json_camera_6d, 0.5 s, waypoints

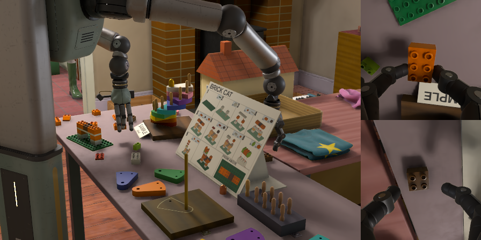R 312 100 1900, -6 95 30, -94 4 -34, 53, tips 0 -36 145, 23 102 129, 0 35 146, -23 102 129. L -232 14 2090, 2 97 25, -26 -23 94, 25, tips 0 22 144, 23 -82 143, 0 -21 146, -23 -84 142. Base. Camera 757, -1 -95 -32
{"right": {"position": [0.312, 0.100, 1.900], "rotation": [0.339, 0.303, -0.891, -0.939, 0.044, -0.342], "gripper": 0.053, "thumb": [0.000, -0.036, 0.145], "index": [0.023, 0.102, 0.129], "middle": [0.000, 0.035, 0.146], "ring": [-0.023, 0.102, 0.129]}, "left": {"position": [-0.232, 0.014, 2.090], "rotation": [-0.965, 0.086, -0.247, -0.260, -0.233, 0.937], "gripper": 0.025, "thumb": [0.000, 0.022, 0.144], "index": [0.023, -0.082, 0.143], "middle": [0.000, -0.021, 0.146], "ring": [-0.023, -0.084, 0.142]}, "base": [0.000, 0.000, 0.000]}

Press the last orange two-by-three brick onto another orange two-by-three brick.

{"right": {"position": [0.312, 0.100, 1.900], "rotation": [0.339, 0.302, -0.891, -0.939, 0.044, -0.342], "gripper": 0.054, "thumb": [0.000, -0.036, 0.145], "index": [0.023, 0.102, 0.130], "middle": [0.000, 0.035, 0.146], "ring": [-0.023, 0.102, 0.129]}, "left": {"position": [-0.336, -0.037, 2.088], "rotation": [-0.950, -0.095, 0.297, 0.311, -0.234, 0.921], "gripper": 0.010, "thumb": [0.000, -0.003, 0.133], "index": [0.023, -0.079, 0.145], "middle": [0.000, 0.016, 0.126], "ring": [-0.023, -0.079, 0.145]}, "base": [0.000, 0.000, 0.000]}
